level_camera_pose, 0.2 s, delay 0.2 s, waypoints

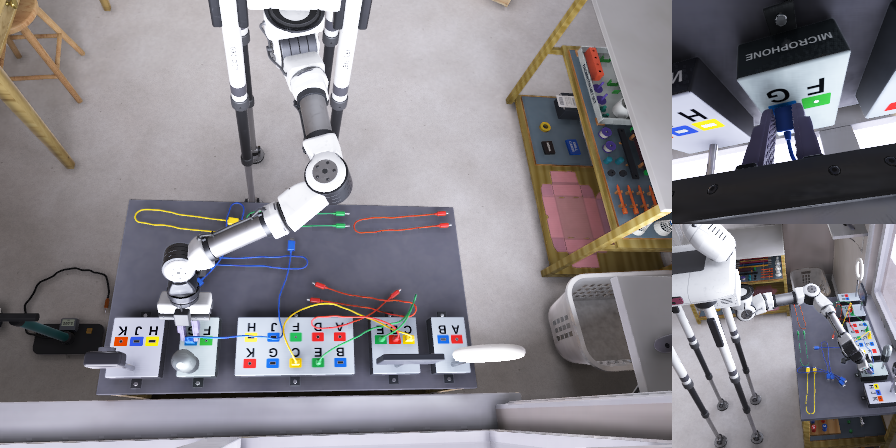R -234 1135 179, 0 84 -54, 100 0 0, 19. Base. Camera 1980, 9 92 39, 99 -10 0
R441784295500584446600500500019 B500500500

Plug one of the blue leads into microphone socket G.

R441783295501585447600499501026
